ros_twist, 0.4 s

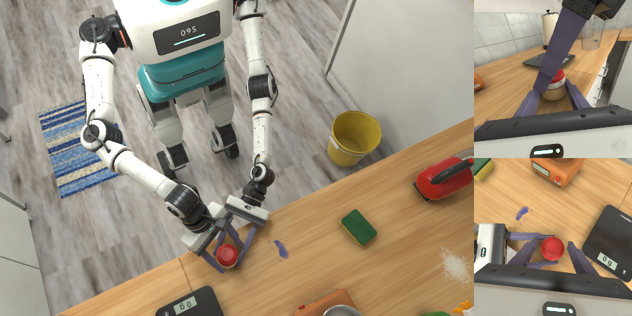R 734 -148 59, 47 24 -85, 46 -89 1, 78. L 726 -151 19, 62 -74 -27, -77 -64 0, 61. Camera 906 -221 1047, -40 20 -90, 44 90 1

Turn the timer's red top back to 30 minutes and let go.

right_twist: {linear: {x: 0.001, y: -0.006, z: -0.001}, angular: {x: 0.01, y: -0.01, z: -1.21}}
right_gripper: {position: 0.078}
left_twist: {linear: {x: 0.000, y: 0.000, z: 0.000}, angular: {x: 0.00, y: 0.00, z: 0.00}}
left_gripper: {position: 0.051}
